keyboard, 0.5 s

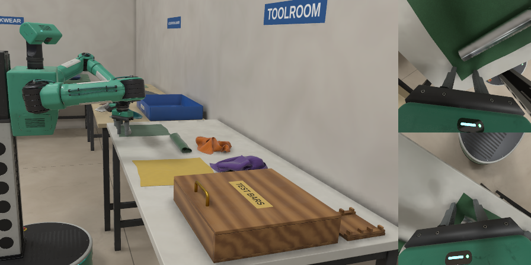R -388 509 1975, 1 100 1, -87 0 50, 42. L -456 509 2195, 1 100 0, -41 0 -91, 40. Base. Camera 1378, 1 24 97, 100 -4 0

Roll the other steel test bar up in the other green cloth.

R> f7 L> f7
